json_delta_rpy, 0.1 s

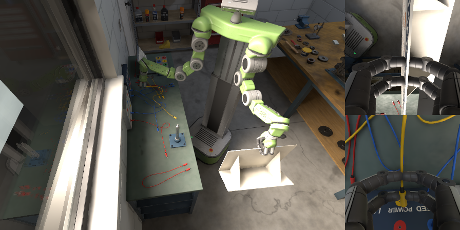R 341 -587 95, 14 -13 -98, 71 71 1, 0, tips 19 -6 129, 18 5 129, -18 10 128, -18 -10 128. L 367 492 241, 0 1 -100, 70 72 1, 0, tips 18 13 129, 18 -2 128, -18 -2 129, -18 13 129. Base. Camera 1126 437 1250, -48 -41 -78, -64 77 -1

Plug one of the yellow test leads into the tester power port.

{"right": {"position": {"x": 2.4, "y": -7.6, "z": -12.2}, "rotation": {"roll": 1.4, "pitch": 1.4, "yaw": 0.9}}}
